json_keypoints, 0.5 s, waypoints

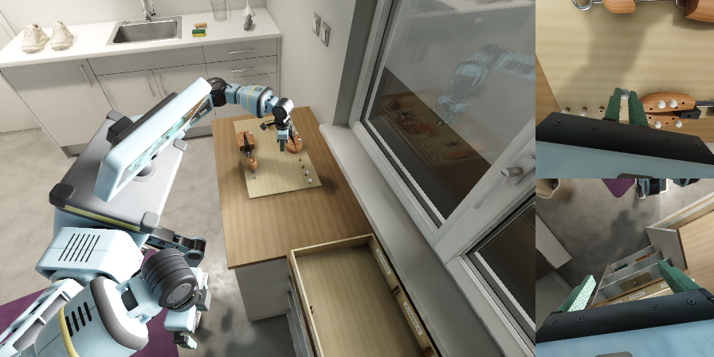R 362 -353 295, 0 0 -100, 0 100 0, 110. L 551 428 100, 0 0 -100, 1 100 0, 14. Base. Camera 544 -526 945, -5 67 -74, 100 4 -2
{"right": {"points": [361.7, -353.2, 414.6, 361.9, -418.2, 294.6, 362.0, -288.2, 294.6]}, "left": {"points": [550.7, 427.5, 220.0, 551.4, 445.0, 100.0, 551.0, 410.7, 99.9]}, "base": [0.0, 0.0, 0.000]}

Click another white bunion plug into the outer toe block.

{"right": {"points": [361.8, -353.1, 414.7, 362.1, -418.1, 294.7, 362.2, -288.1, 294.6]}, "left": {"points": [388.0, 499.5, 216.2, 387.4, 509.7, 96.2, 387.2, 489.3, 96.2]}}
